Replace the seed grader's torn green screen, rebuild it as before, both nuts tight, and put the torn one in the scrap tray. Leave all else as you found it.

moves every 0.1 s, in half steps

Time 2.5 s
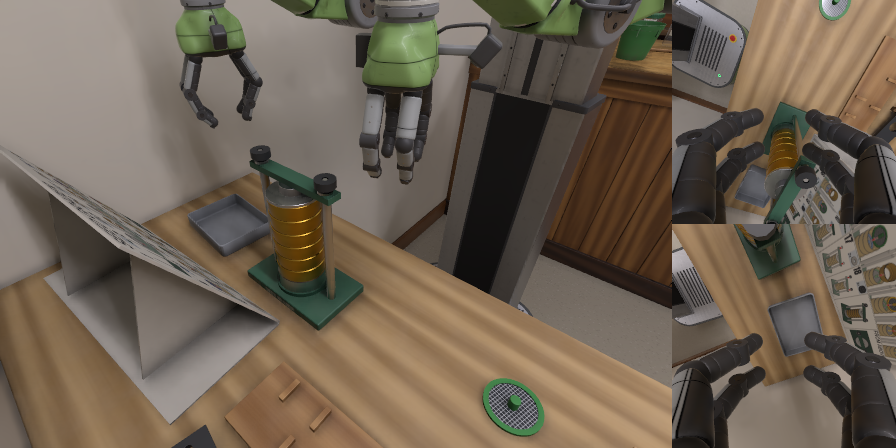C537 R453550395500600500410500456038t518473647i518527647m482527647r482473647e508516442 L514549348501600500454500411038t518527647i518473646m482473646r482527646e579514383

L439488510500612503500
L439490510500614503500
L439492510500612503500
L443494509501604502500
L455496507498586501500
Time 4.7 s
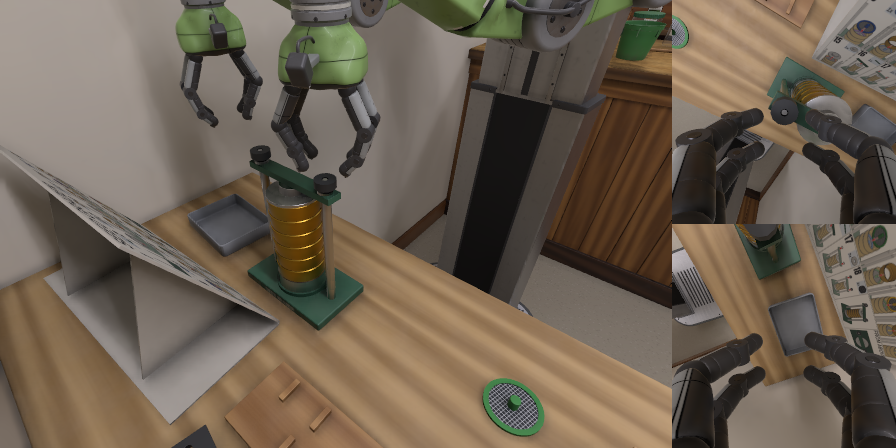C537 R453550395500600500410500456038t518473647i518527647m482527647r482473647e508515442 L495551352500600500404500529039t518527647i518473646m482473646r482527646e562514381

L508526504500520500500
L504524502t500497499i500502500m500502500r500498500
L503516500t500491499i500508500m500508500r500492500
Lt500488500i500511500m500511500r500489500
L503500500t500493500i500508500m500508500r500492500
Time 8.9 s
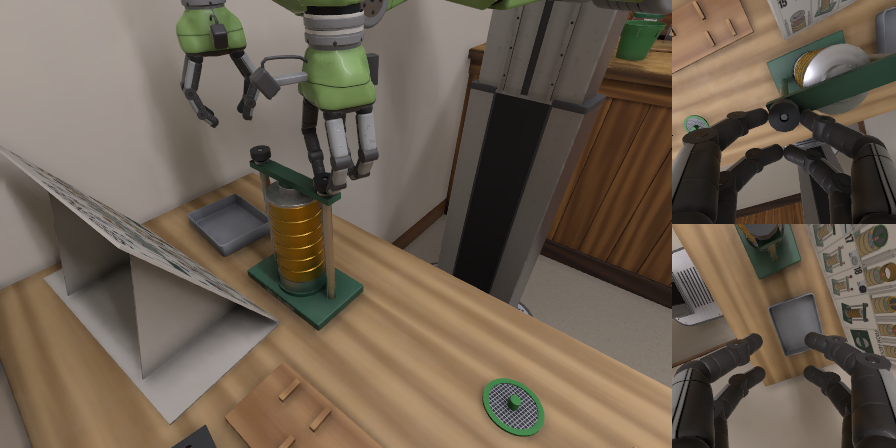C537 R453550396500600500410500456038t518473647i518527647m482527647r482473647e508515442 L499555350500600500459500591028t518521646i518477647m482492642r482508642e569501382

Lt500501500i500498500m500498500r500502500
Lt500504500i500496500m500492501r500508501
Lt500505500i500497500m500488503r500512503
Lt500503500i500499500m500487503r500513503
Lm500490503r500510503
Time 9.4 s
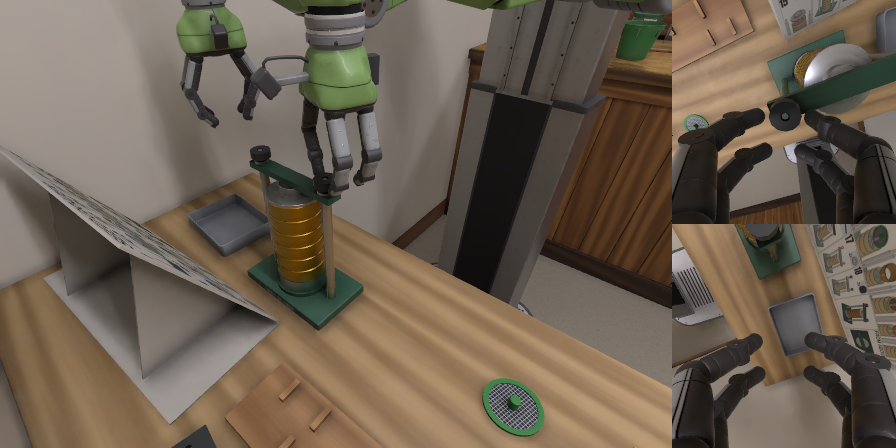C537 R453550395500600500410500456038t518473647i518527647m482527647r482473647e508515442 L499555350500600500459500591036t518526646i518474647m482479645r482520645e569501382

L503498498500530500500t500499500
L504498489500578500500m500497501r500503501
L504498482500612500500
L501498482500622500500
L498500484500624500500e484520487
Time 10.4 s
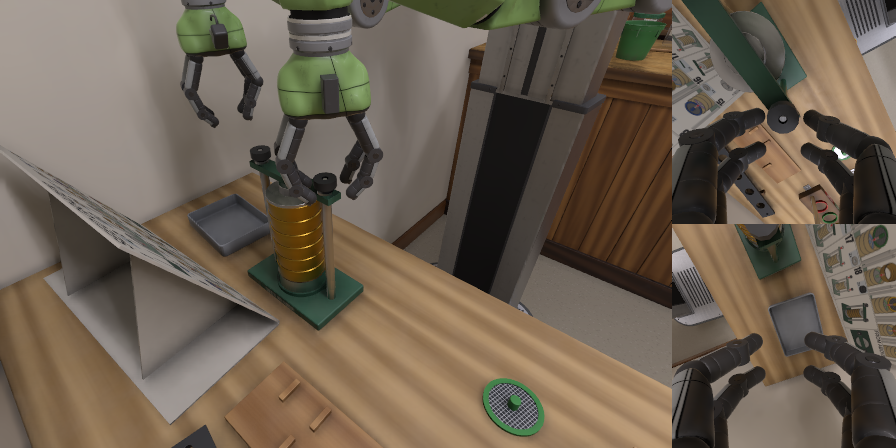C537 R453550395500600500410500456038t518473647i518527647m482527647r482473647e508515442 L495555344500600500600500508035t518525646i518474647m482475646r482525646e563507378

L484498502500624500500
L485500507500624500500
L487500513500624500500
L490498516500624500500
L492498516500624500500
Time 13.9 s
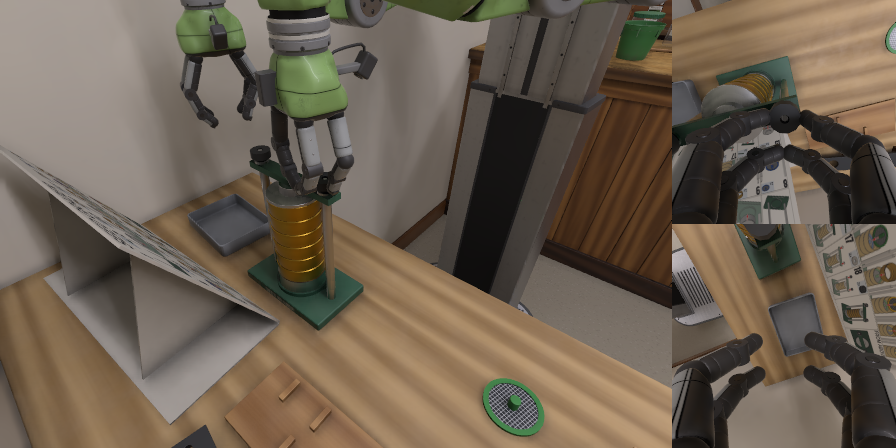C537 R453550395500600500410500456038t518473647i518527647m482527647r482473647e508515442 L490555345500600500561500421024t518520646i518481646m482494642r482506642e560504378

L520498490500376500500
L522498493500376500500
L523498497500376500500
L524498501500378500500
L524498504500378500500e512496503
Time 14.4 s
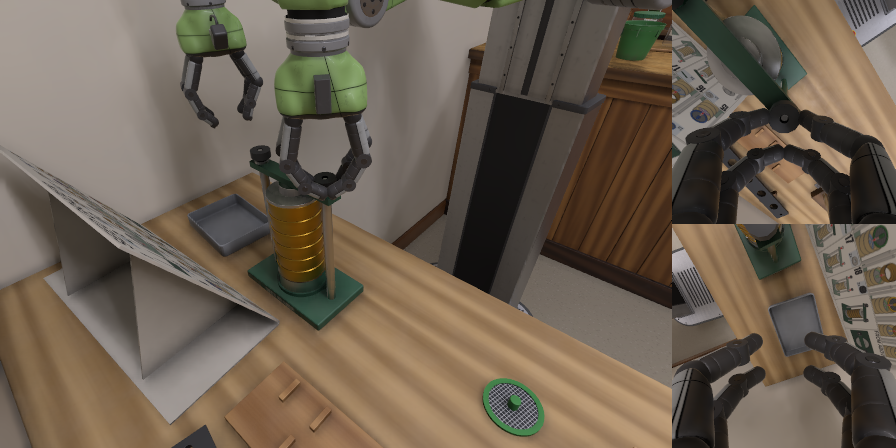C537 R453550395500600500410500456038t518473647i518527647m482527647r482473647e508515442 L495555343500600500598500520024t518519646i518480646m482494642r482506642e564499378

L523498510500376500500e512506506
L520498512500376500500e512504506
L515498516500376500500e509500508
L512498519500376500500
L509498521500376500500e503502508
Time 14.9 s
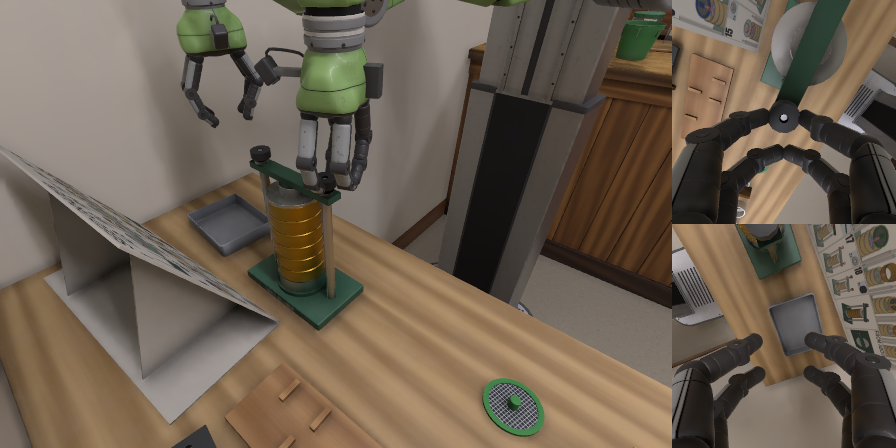C537 R453550395500600500410500456038t518473647i518527647m482527647r482473647e508515442 L499555347500600500526500597024t518519646i518480646m482494642r482506642e568500381

L506498521500376500500t500488496e501504507
L501498517500398500500t500494498i500510497m500502499r500498499e499502506
L500498513500428500500t500500499i500500501m500499500r500501500e497498502
L501498507500460500500t500501500i500499500
L502498503t500501500i500499500m500498500r500502500
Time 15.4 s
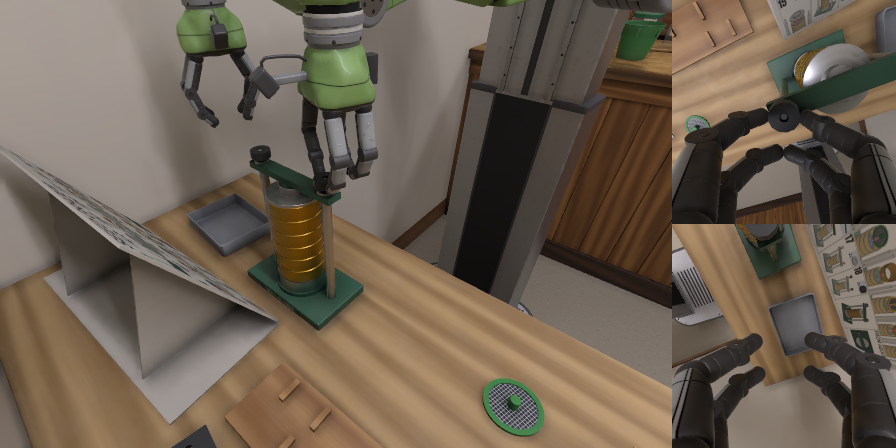C537 R453550395500600500410500456038t518473647i518527647m482527647r482473647e508515442 L498555350501600500459501591027t518521646i518478647m482493642r482508642e568500382

Lt500502500i500498499m500498500r500502500
Lt500503499i500497499m500497500r500503500
Lt500505500i500496500m500489503r500511503
Lt500502500i500497500m500487503r500513503
Li500499500m500488503r500512503
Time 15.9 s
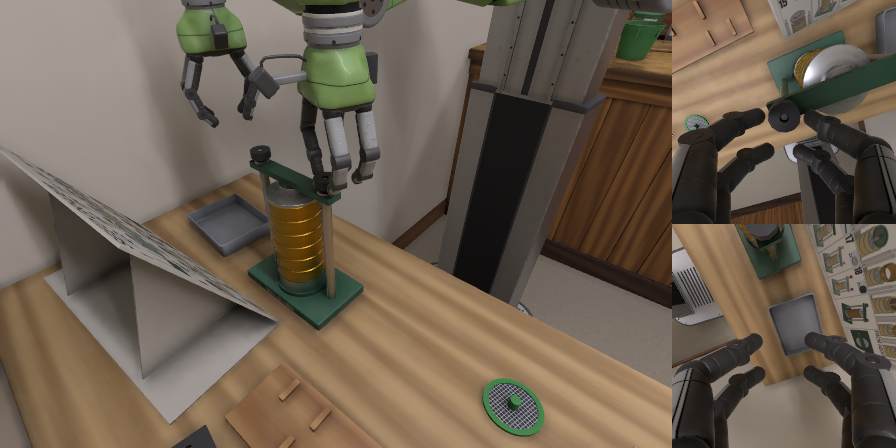C537 R453550395500600500410500456038t518473647i518527647m482527647r482473647e508515442 L498555350501600500459500591035t518525646i518474646m482481645r482519645e568500382

L505498496500534500500m500492502r500508502
L506498488500582500500
L505500483501614502500
L501500482500624500500e489522486
L496500482500626500500
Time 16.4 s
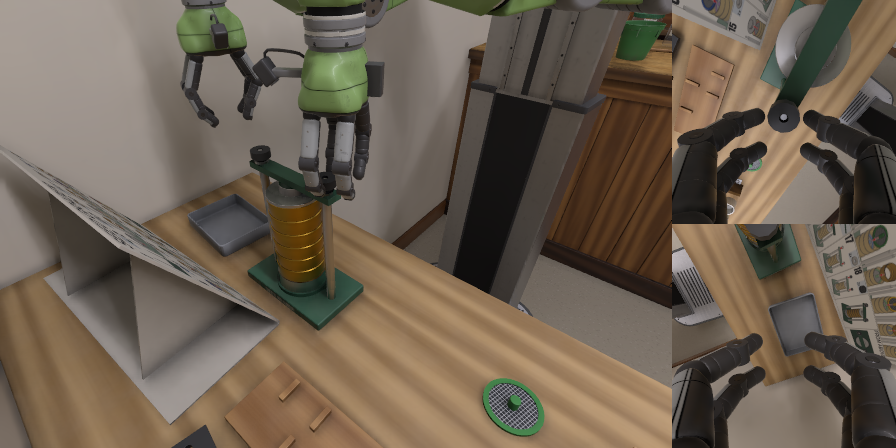C537 R453550396500600500410500456038t518473647i518527647m482527647r482473647e508515442 L498555346500600500539500592035t518525646i518474646m482475646r482525646e568503381

L492498486500624500500
L489496489500624500500
L487498493500624500500
L486498496500624500500
L484500500500622500500
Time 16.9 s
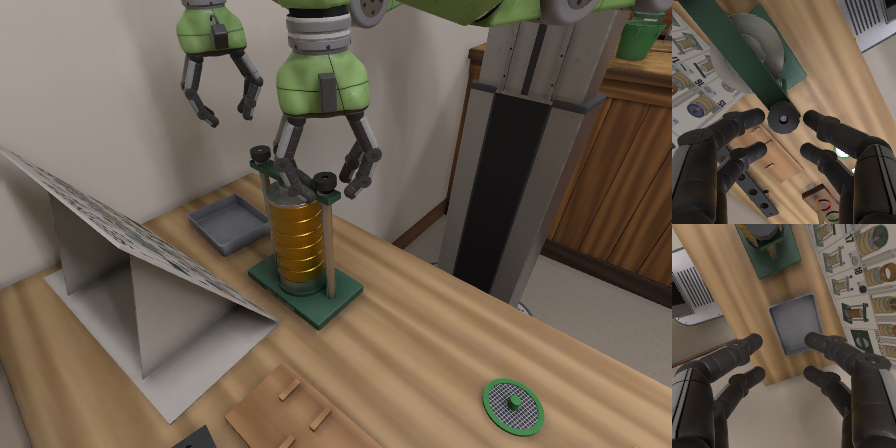C537 R453550395500600500410500456038t518473647i518527647m482527647r482473647e508515442 L495555344500600500600500505035t518525646i518474646m482475646r482525646e563507378

L485500504500622500500
L485498507500624500500
L487498510500624500500
L488498514500624500500
L494498518500624500500
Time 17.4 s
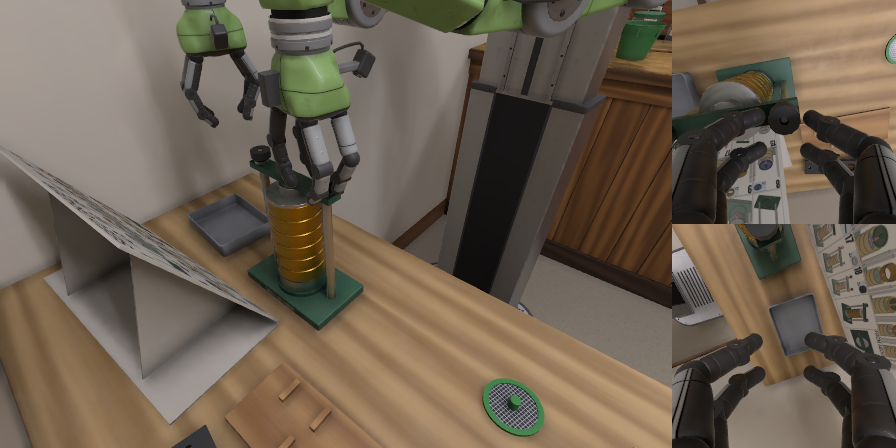C537 R453550395500600500410500456038t518473647i518527647m482527647r482473647e508515442 L490555346500600500549500413035t518525646i518474646m482475646r482525646e559509378

L498496520500624500500
L500498520500624500500
L505500519500624500500
L509500518500624500500
L514500517502624499500
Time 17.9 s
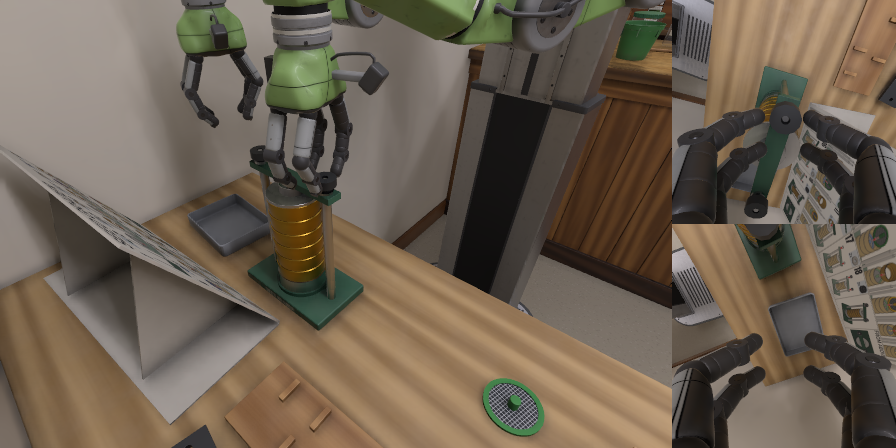C537 R453550395500600500410500456038t518473647i518527647m482527647r482473647e508515442 L491555351500600499444500417035t518525646i518474646m482475646r482525646e559514380

L517498515502624499500e508506504
L519498511500624500500
L521498507500622500500
L521500504500622500500
L518498501500600500500t500494500i500506500m500506500r500494500
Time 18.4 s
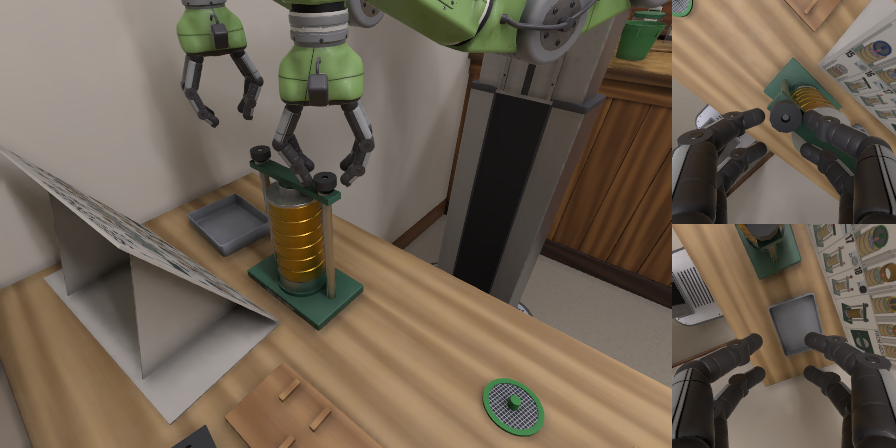C537 R453550395500600500410500456038t518473647i518527647m482527647r482473647e508515442 L495555353500600500401500512035t518525646i518474646m482476646r482525646e562518381

L513498500500568500500t500489500i500511500m500511500r500489500
L507498499502536499500t500497500i500502500m500501500r500499500
Lt500498498i500504498m500503498r500497498e504482499
L506500501500502500500t500493497i500512495m500508496r500492496
Lt500489496i500518493m500515494r500485494e502486499
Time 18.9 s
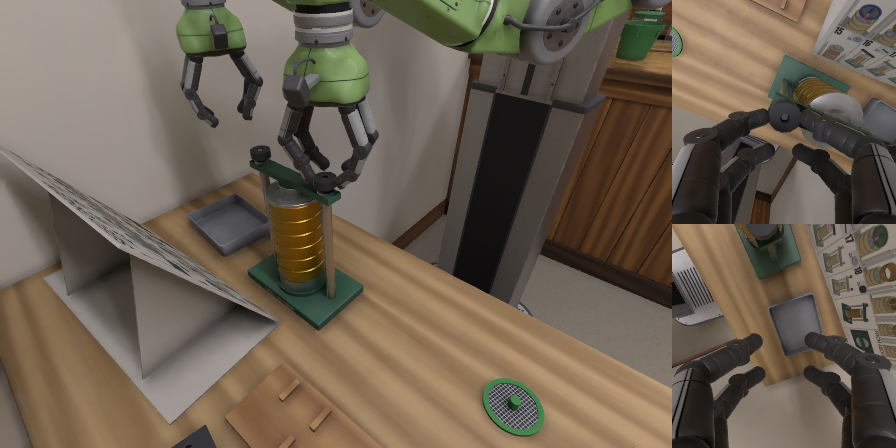C537 R453550395500600500410500456038t518473647i518527647m482527647r482473647e508515442 L496555352500600500406500535025t518521646i518480645m482486644r482514644e563518381

Lt500489496i500516494
Lt500486495i500518494m500510497r500490497
L503498500500498500500t500485495
L496496501500464500500
L488496501500418500500
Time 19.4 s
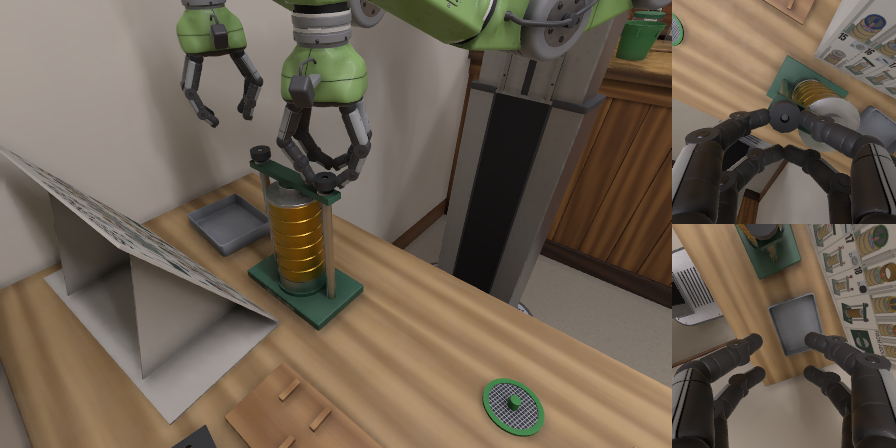C537 R453550396500600500410500456038t518473647i518527647m482527647r482473647e508515442 L495555352500600500402500518024t518520646i518480646m482494642r482506642e563517381

L484498500500386500500
L485498497498376501500
L487498493498376501500
L490498487498376501500
L493498485500376500500
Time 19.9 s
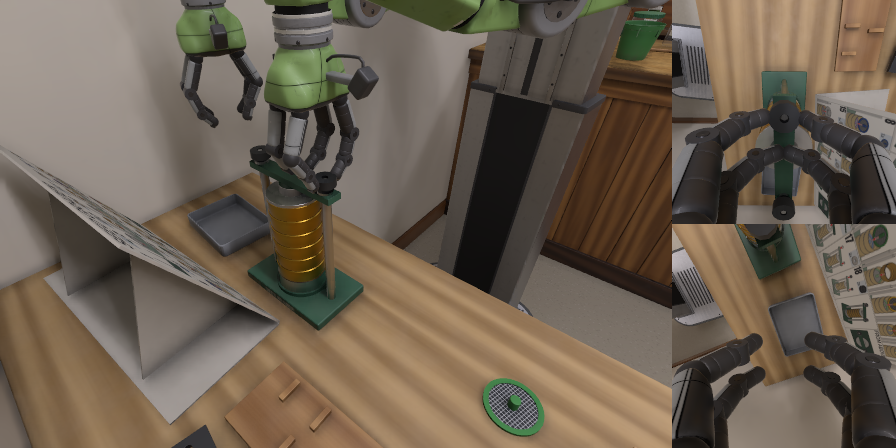C537 R453550396500600500410500456038t518473647i518527647m482527647r482473647e508515442 L490555351500600500439500421024t518520646i518480646m482494642r482506642e560510381

L496498482500376500500
L501498482498376501500
L504496482498376501500
L509498483498376501500i500520493
L513498484500376500500
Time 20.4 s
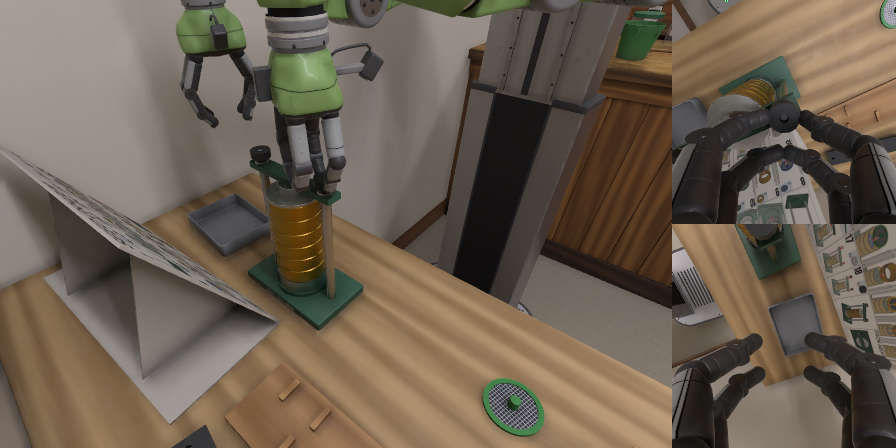C537 R453550395500600500410500456038t518473647i518527647m482527647r482473647e508515442 L490555346500600500544499410024t518520646i518480646m482494642r482506642e560503378

L517498486500376500500e505488493
Re498502497 L520498490500376500500e508488494
L521498494498376501500
L523498497498376501500
L522498503500376500500e513498500
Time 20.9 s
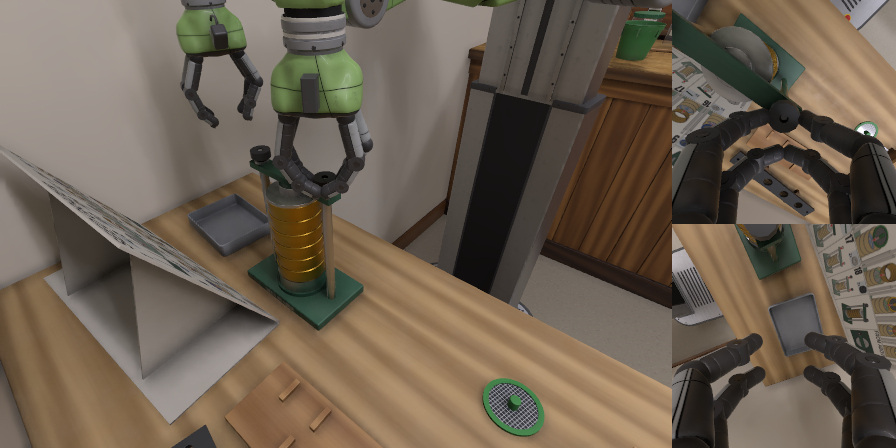C537 R453550395500600500410500456038t518473647i518527647m482527647r482473647e508515442 L494555343500600499600500500024t518519646i518480646m482494642r482506642e563499378

L522498505500376500500e511504501
L520498510500376500500e511506504
L518498514500378500500
L515498516500378500500e508502507
L512498519500376500500e506506508
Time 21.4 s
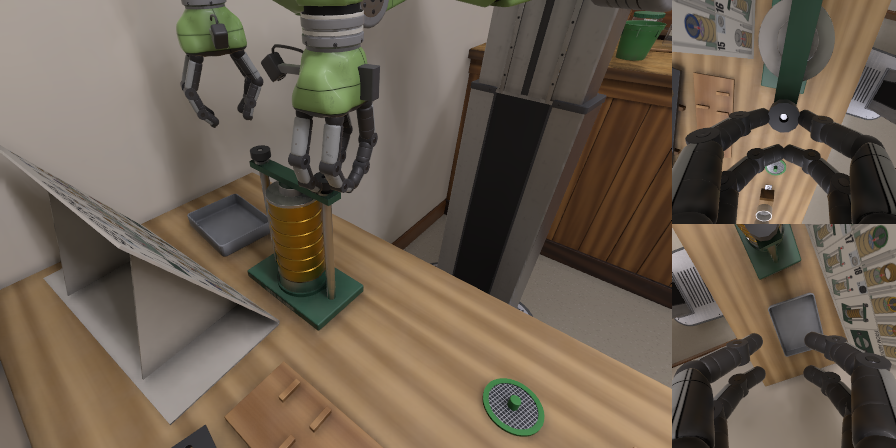C537 R453550395500600500410500456038t518473647i518527647m482527647r482473647e508515442 L498555346500600499545500589024t518519646i518480646m482494642r482506642e567500380

L508498519500376500500e503502508
L503498520500376500500t501489496i500519493m500504498r500496498e501500507
L501498517500398500500t500495498i500509497m500502499r500498499e498500504
Re498502497 L499498511500430500500t499500500i500499500m500499500r500501500e497494502
L499498506500464500500t500501500i500499500
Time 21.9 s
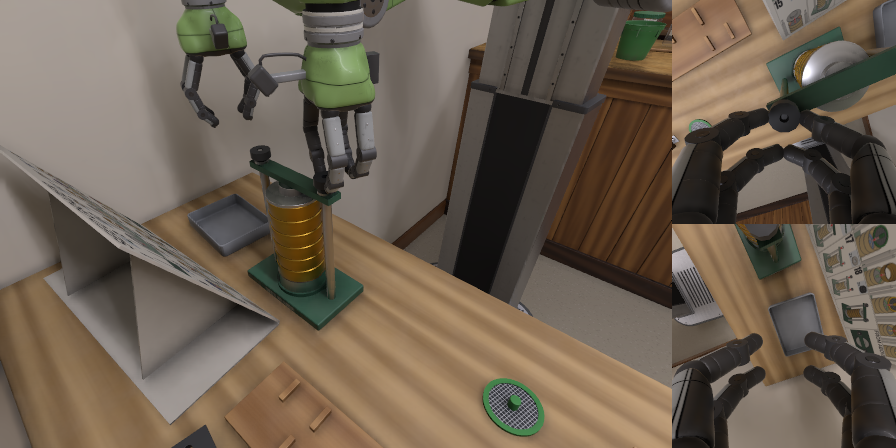C537 R453550395500600500410500456038t518473647i518527647m482527647r482473647e508515442 L498554350501600500461501592027t517521646i518479647m482493642r482507642e568500382

Lt500501500i500498500m500498500r500502500
Lt500502500i500498500m500498500r500502500
Lt500503500i500496500m500496501r500504501
Lt500504500m500488503r500511503
Lt501502500i500498500m500487504r500513504
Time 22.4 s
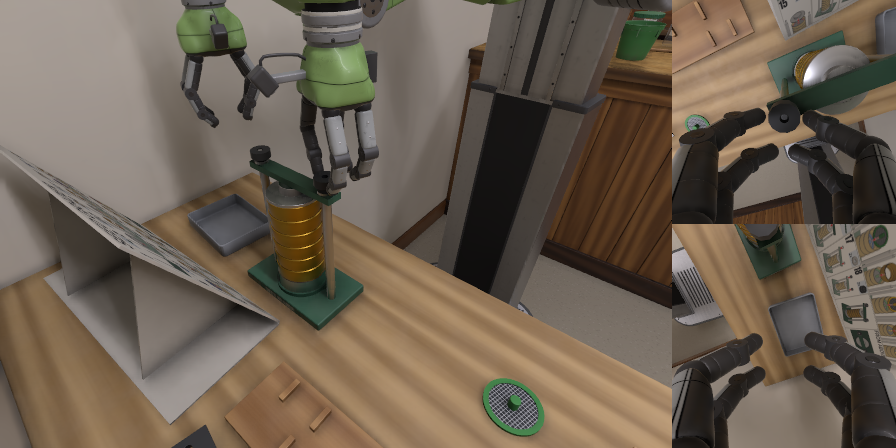C537 R453550395500600500410500456038t518473647i518527647m482527647r482473647e508515442 L498554350501600500459501591035t518525646i518474647m482485644r482515644e568500382

Lm500489503r500511503
L504500499501518502500m500493502r500507502
L505500491501562502500m500496501r500504501
L506498485500604500500
L502498483500622500500m500498500r500502500
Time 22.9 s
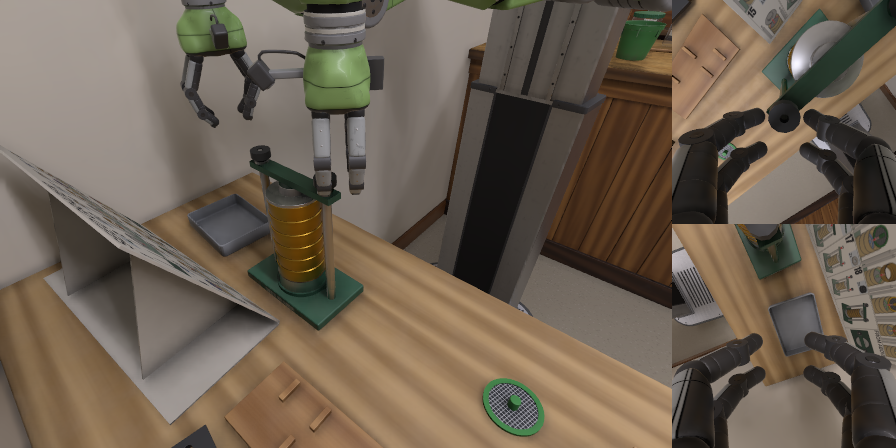C537 R453550395500600500410500456038t518473647i518527647m482527647r482473647e508515442 L499554348500600500509500600035t519525646i518474647m482476647r482524647e568501381

L498498484500624500500e484522487
L493498485500624500500e482520486
L489498486500624500500
L487498490500624500500
L487498493500624500500
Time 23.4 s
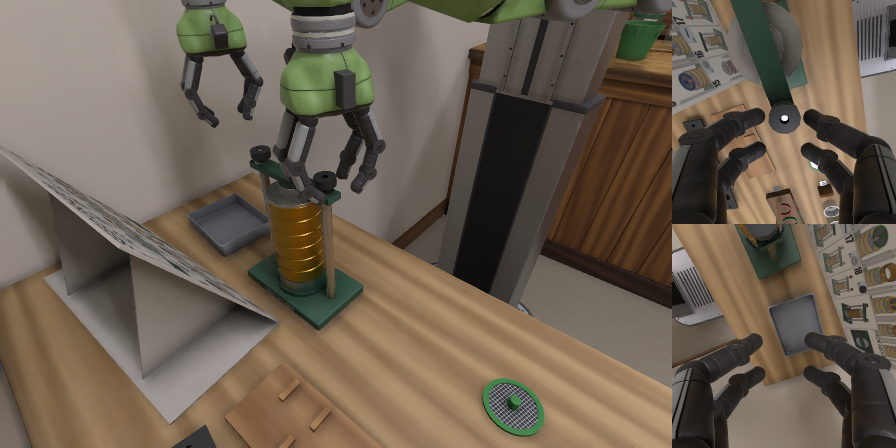C537 R453550395500600500410500456038t518473647i518527647m482527647r482473647e508515442 L496555344500600500593500536035t519525646i518474647m482474646r482525646e564506378

L486498498500624500500
L484498502500624500500
L485500507500624500500
L486498508500624500500
L488498514500624500500
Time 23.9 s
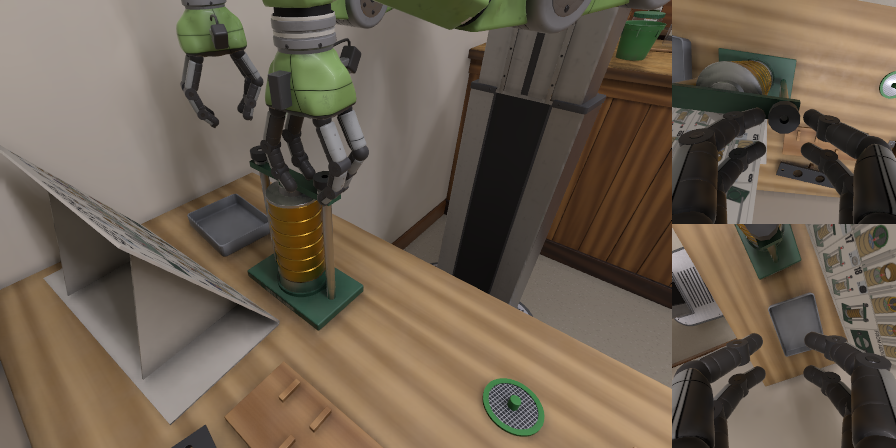C537 R453550395500600500410500456038t518473647i518527647m482527647r482473647e508515442 L491555345501600500573499432035t519525646i518474647m482474646r482526646e560508377

L492498516500624500500
L496498518500624500500
L499498518500624500500
L503500520500622500500
L506500521502622499500
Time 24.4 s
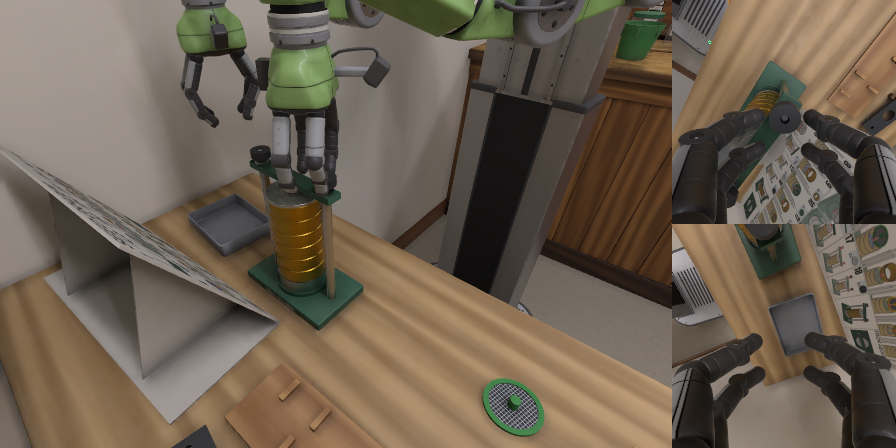C537 R453550395500600500410500456038t518473647i518527647m482527647r482473647e508515442 L490555349500600499472499404035t519525646i518474647m482474646r482526646e558512379

L512500519502624499500
L516498513500624500500e508508504
Re498500497 L519498511500624500500e515498506
L520498510500624500500
L522500505502624499500
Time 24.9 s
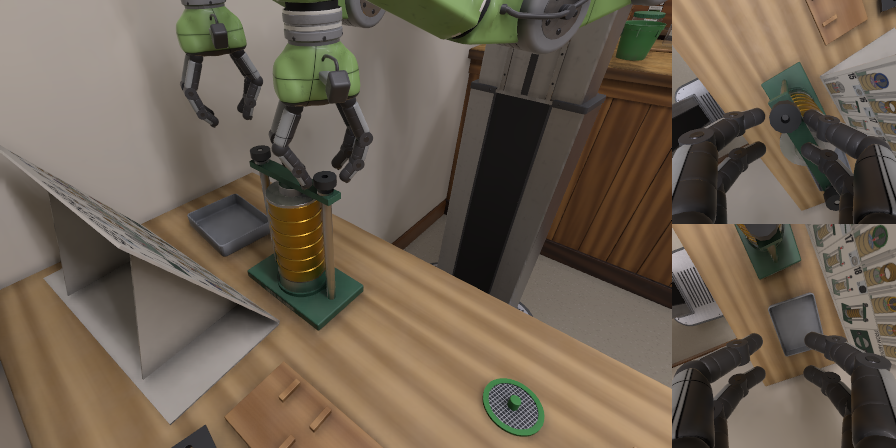C537 R453550395500600500410500456038t518473647i518527647m482527647r482473647e508515442 L494555352500600500401500483035t519525646i518474647m482474646r482526646e561515381

L520500502502612499500t500496500i500505500m500504500r500496500
L514498499500580500500t500490500i500510500m500510500r500490500
L509498498500548500500t500499500i500503500m500502500r500498500
L506498498500522500500t500496498i500507497m500507498r500493498
Lt500491496i500514494m500512495r500488495
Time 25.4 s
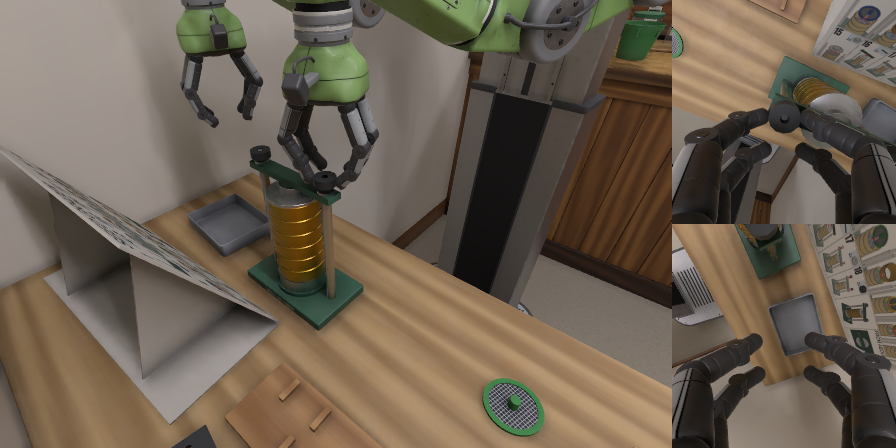C537 R453550395500600500410500456038t518473647i518527647m482527647r482473647e508515442 L496555352500600500406500535026t519521646i518479646m482482645r482518645e563518381

L504498502t500487495i500519492m500517493r500483493
Li500517493m500512495r500488495
L500496503500480500500t500485495i500519493m500508497r500492497
L492496503500436500500m500505499r500495499
L487496503500396500500
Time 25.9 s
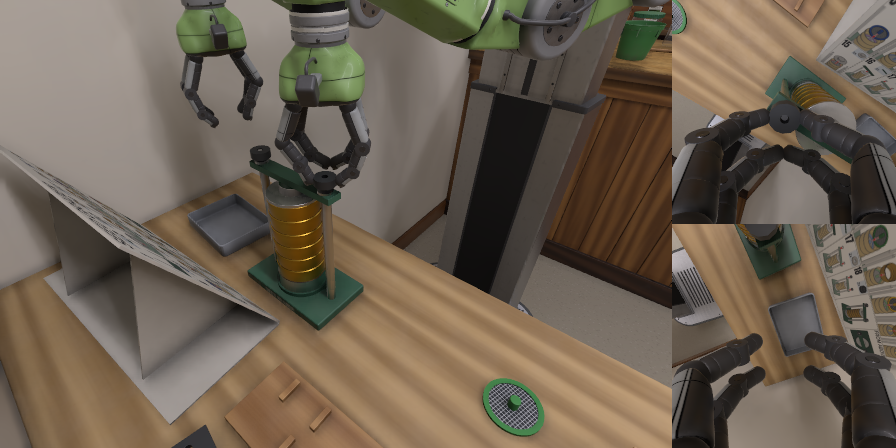C537 R453550395500600500410500456038t518473647i518527647m482527647r482473647e508515442 L494555352501600500400501507024t519520646i518480646m482494642r482506642e562517381

L484496500498378501500i500520493
L485496494498376501500
L487496490498376501500
L490496487498376501500
L493496485498376501500
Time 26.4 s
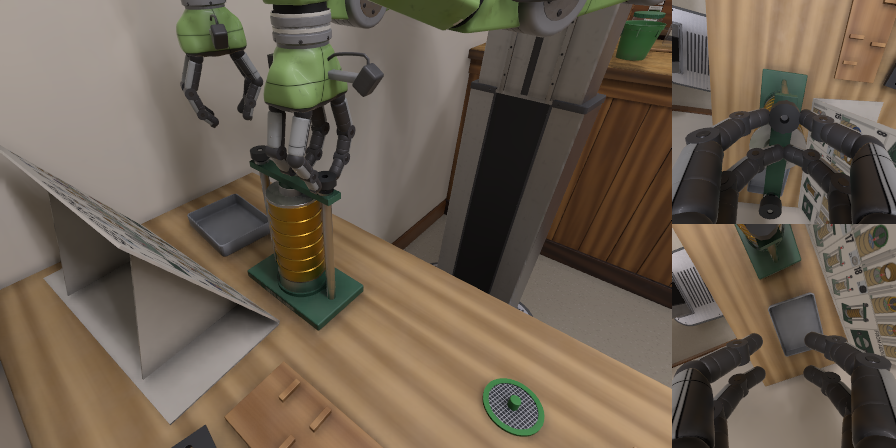C537 R453550395500600500410500456038t518473647i518527647m482527647r482473647e508515442 L490555350500600500450500413024t519520646i518480646m482494642r482506642e560510380

L498496484500376500500
L502496483500376500500
L506498482498376501500
L510496484498376501500
L514496486498376501500
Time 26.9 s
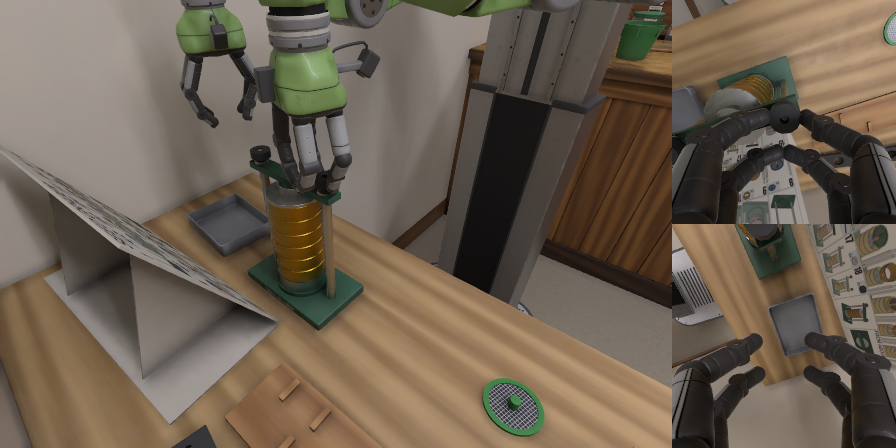C537 R453550395500600500410500456038t518473647i518527647m482527647r482473647e508515442 L490555345500600500556500417024t519520646i518480646m482494642r482506642e560503378

L517498489500376500500
L519498492500376500500
L522496495500376500500
L523496500500376500500e513498500
L522498503500376500500e511508501
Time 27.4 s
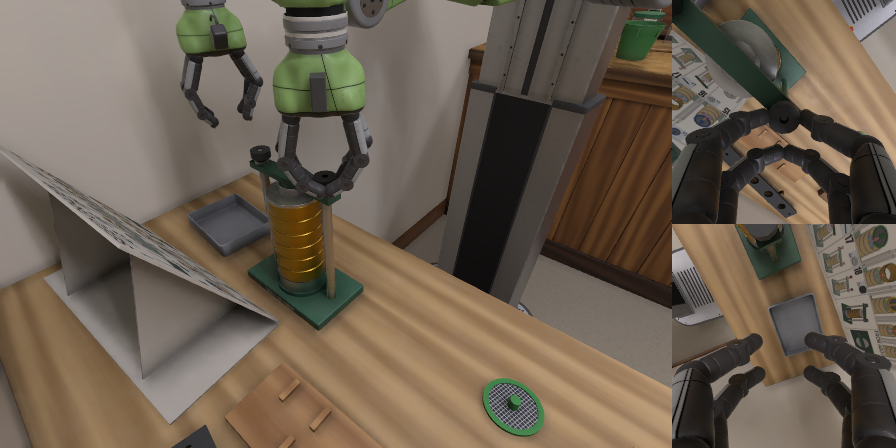C537 R453550395500600500410500456038t518473647i518527647m482527647r482473647e508515442 L495555343500600500599500513024t518520646i518480646m482494642r482506642e564499378

L521496507500378500500e512508503
Re498502497 L520496512500376500500e512500506
Re498504497 L517498515500376500500e511498507
L514498517500376500500e508500507
L510496520500376500500
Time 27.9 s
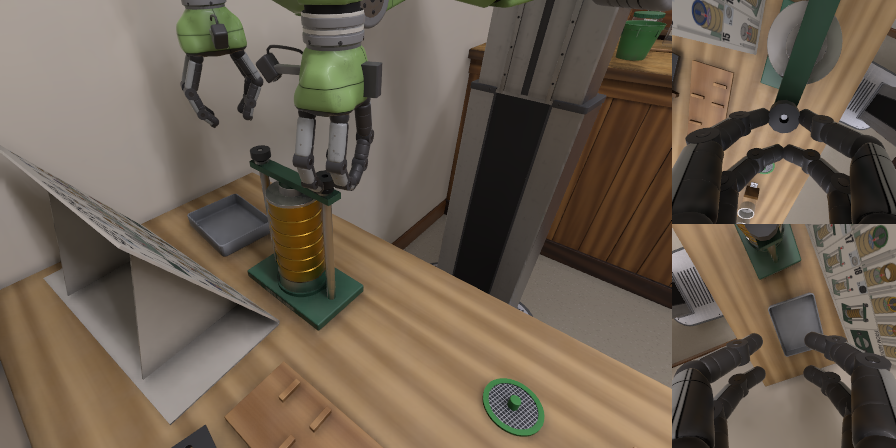C537 R453550395500600500410500456038t518473647i518527647m482527647r482473647e508516442 L499554347500600500532500595024t519519646i518480646m482494642r482506642e568500380

L506498521500376500500e503502508
L502498519500388500500t500492498i500513496m500503499r500497499e499502506
L501498514500418500500t500499500i500502500m500501500r500499500
L500498510500450500500t500501500i500499500m500499500r500501500
L501498504500478500500i500499500m500498500r500502500
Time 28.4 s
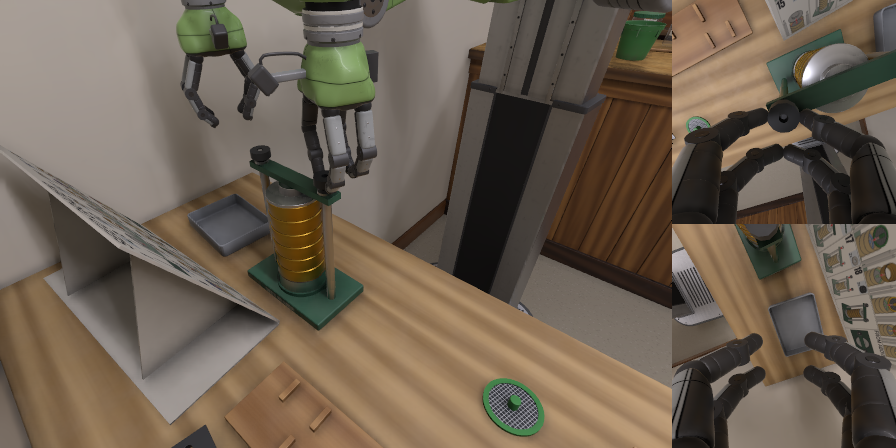C537 R453550395500600500410500456038t518473647i518527647m482527647r482473647e508515442 L498554350501600500459500591027t519521647i518478647m482493642r482507642e568499382

Lt500502500i500499500m500498500r500502500
Lt500503500i500498500m500497500r500503500
Lt500505500i500495500m500490502r500510502
Lt500503500i500497500m500487503r500513503
Lt500501500i500499499m500488503r500512503
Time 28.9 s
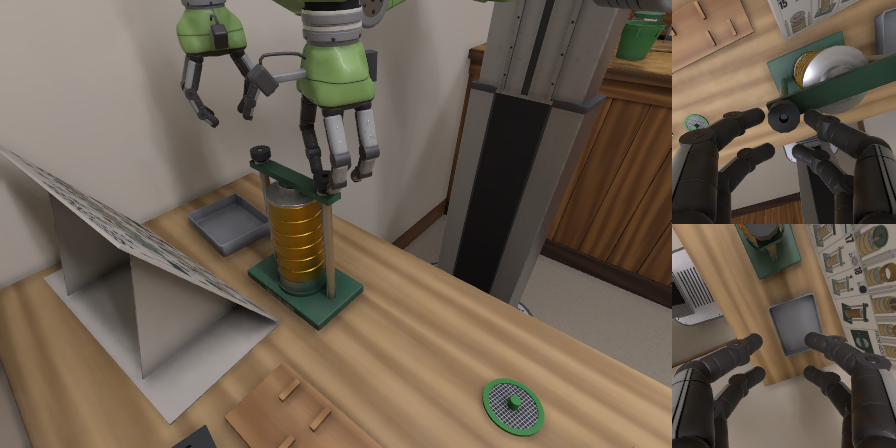C537 R453550395500600500410500456038t518473647i518527647m482527647r482473647e508515442 L498554350501600500459500591036t519526647i518474647m482482645r482518645e568499382

Lm500492502r500508502
L505498496500530500500r500505502e496514495
L506498488500578500500m500497501r500503501
L503500485500612500500
L499498483500622500500
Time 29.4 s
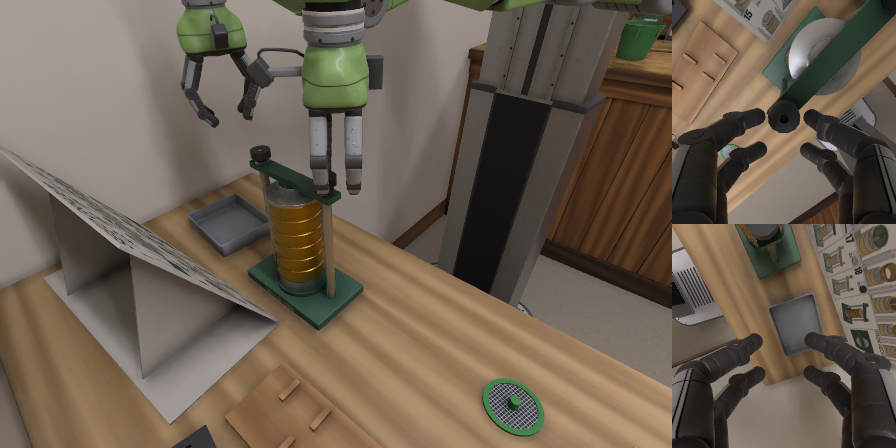C537 R453550395500600500410500456038t518473647i518527647m482527647r482473647e508515442 L499554347501600500515500599035t519525647i518475646m482475646r482525647e568502381

L498500484500624500500
L493498485501626502500
L490498487500624500500
L487496490500624500500
L486498496500624500500
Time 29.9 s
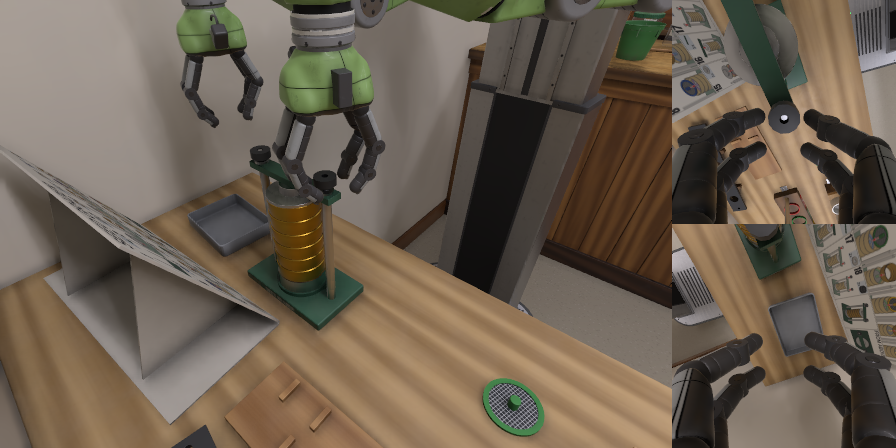C537 R453550395500600500410500456038t518473647i518527647m482527647r482473647e508515442 L496554344500600500595500530035t519525647i518475646m482475646r482525647e564505378

L484500500500624500500
L482500504500624500500
L485498507500624500500
L487498510500624500500
L490498516500624500500
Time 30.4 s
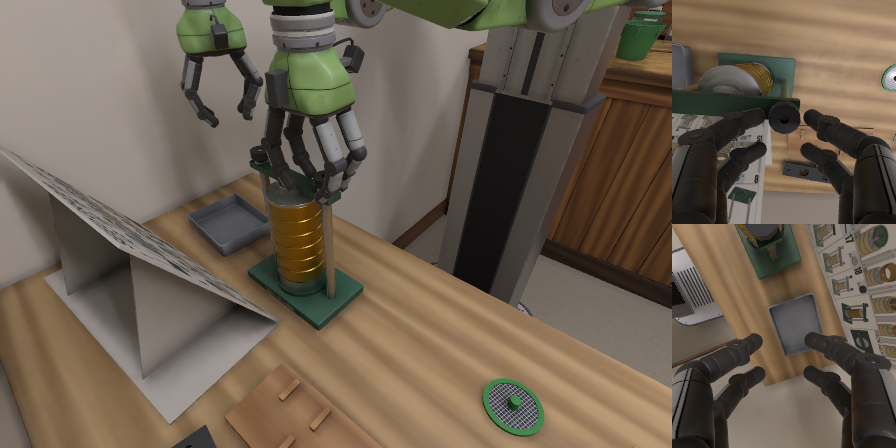C537 R453550395500600500410500456038t518473647i518527647m482527647r482473647e508515442 L491554345500600500569500427035t519525647i518475646m482475646r482525647e560508377

L494498518500624500500
L496498518500624500500
L500498520500624500500
L503498520500624500500
L509498518500622500500
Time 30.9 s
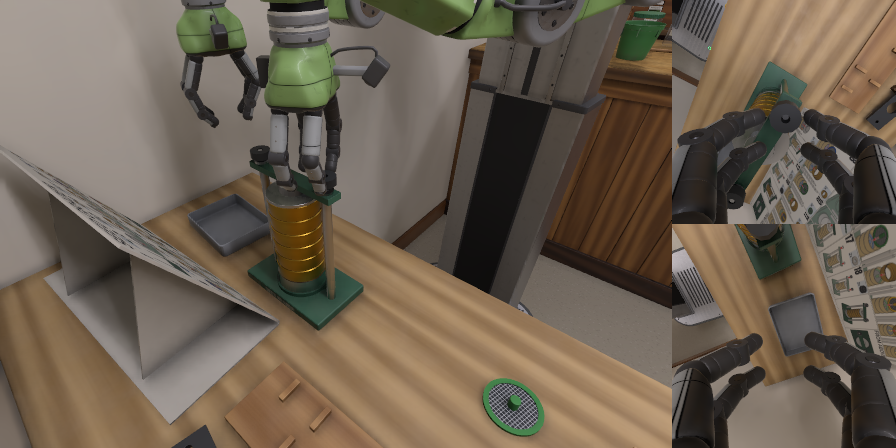C537 R453550395500600500410500456038t518473647i518527647m482527647r482473647e508515442 L490554350500600500465500406035t519525647i518475646m482475646r482525647e558512379

L512500516500622500500
Re498502497 L517500515502624499500e509504505
L519498511502624499500
L521498507500624500500
L521500504500624500500r500499500
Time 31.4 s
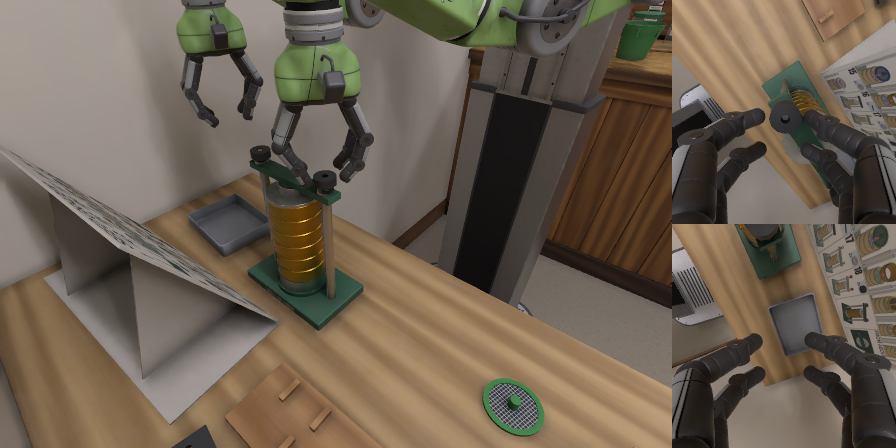C537 R453550395500600500410500456038t518473647i518527647m482527647r482473647e508515442 L494554352500600500401500490035t519525647i518475646m482475646r482525647e561516381

L518498501500602500500t500494500i500505500m500506500r500494500
L513498500500570500500t500489500i500511500m500511500r500489500
L510498500500540500500t500497500i500502500m500502500r500498500
L506498501t500497498i500505498m500505498r500495498
Lt500492496i500513495m500510495r500490495
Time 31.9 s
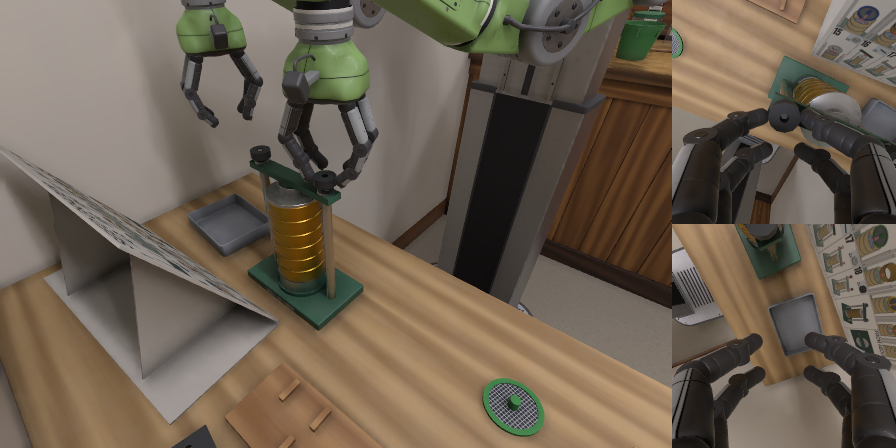C537 R453550395500600500410500456038t518473647i518527647m482527647r482473647e508515442 L496554352500600500406500535027t519521646i518479646m482483645r482517646e563519381

Lt500487495i500519493m500517493r500483493
Lm500513495r500487495
L498498501500468500500t500485495i500519493m500508497r500491497
L491498502500422500500i500519493
L486498501500388500500
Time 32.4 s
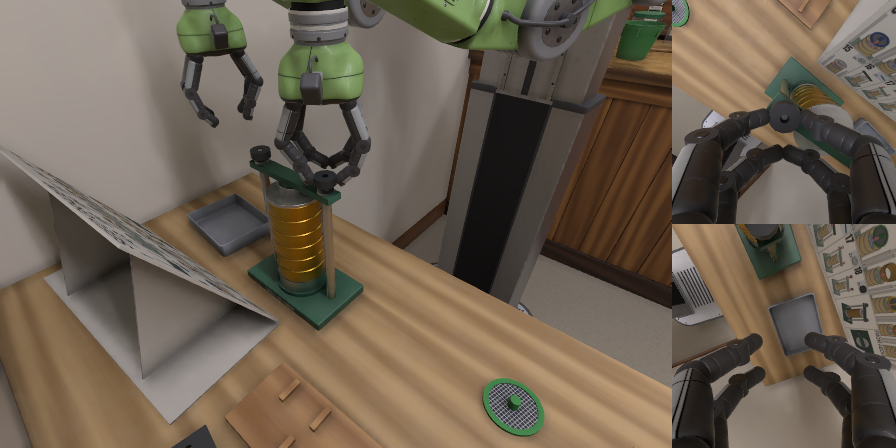C537 R453550396500600500410500456038t518473647i518527647m482527647r482473647e508515442 L494554352500600500400500500024t519520646i518480646m482493641r482506642e562517381

L485498497500376500500
L487498493498376501500
L489498489498376501500
L492498486498376501500
L495498484500376500500
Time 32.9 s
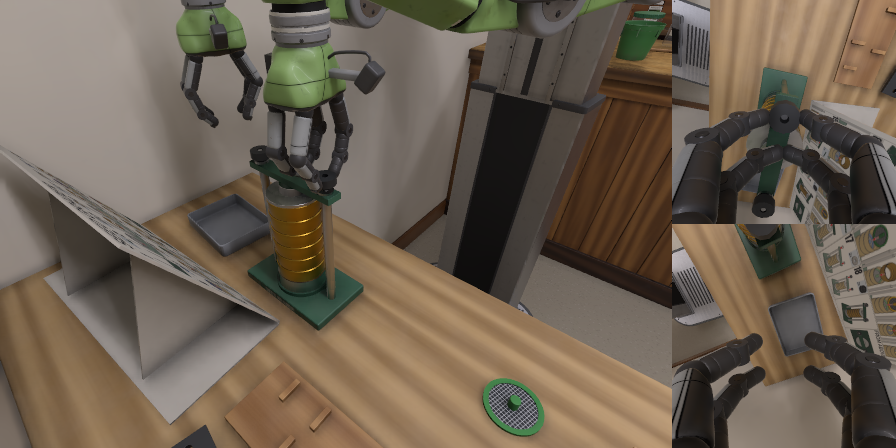C537 R453550396500600500410500456038t518473647i518527647m482527647r482473647e508515442 L490554350501600500456500410024t519520646i518480646m482493642r482506642e560510380

L499496483500376500500
L504496482498376501500
L508498484498376501500
L512498486498376501500
L516498488500376500500
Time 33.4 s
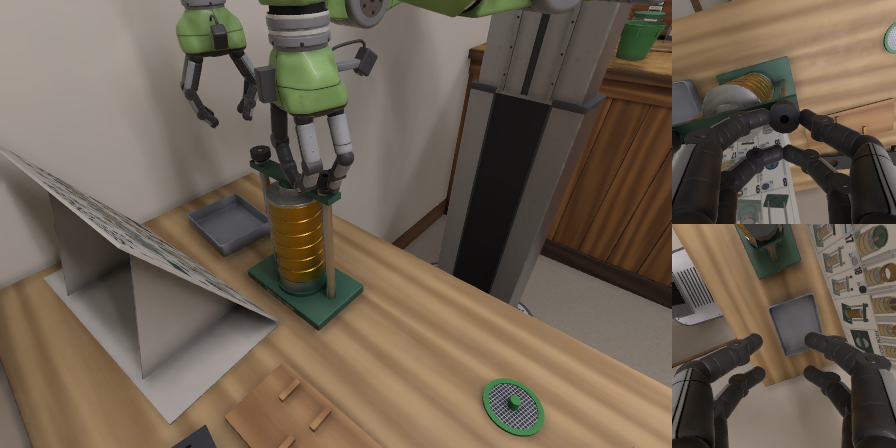C537 R453550395500600500410500456038t518473647i518527647m482527647r482473647e508515442 L491554345501600500561499421024t518520646i518480646m482493642r482506642e560503378

L519498488500376500500
L519498492498376501500
L523498497498376501500
L522498503500376500500e514496502
L522498505500376500500
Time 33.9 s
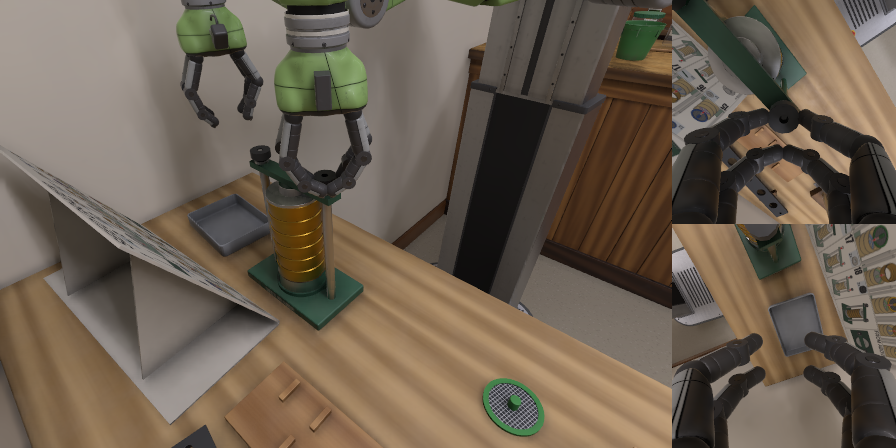C537 R453550395500600500410500456038t518473647i518527647m482527647r482473647e508515442 L495554344500600500598500520024t518519646i518479646m482493642r482506642e564499378

L520498510500376500500e511504504
L518498514500376500500e512502506
L515498516500378500500e511504507
Re498502497 L511498517500376500500e508500507
L508498519500376500500
